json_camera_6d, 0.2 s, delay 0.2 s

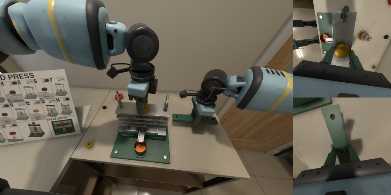R 231 102 474, 0 74 67, 10 -66 74, 36. L -14 30 362, -1 74 67, 27 -65 71, 46. Base. Head 5 42. Camera 450, 0 -74 -67
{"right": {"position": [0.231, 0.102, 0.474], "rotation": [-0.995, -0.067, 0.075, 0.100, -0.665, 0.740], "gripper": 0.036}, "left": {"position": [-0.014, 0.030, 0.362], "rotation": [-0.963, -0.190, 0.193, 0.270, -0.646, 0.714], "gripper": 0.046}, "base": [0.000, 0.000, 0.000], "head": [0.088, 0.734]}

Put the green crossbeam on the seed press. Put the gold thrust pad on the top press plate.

{"right": {"position": [0.231, 0.100, 0.471], "rotation": [-0.995, -0.068, 0.074, 0.101, -0.665, 0.740], "gripper": 0.021}, "left": {"position": [-0.014, 0.031, 0.362], "rotation": [-0.963, -0.190, 0.192, 0.270, -0.647, 0.714], "gripper": 0.058}, "base": [0.000, 0.000, 0.000], "head": [0.088, 0.734]}
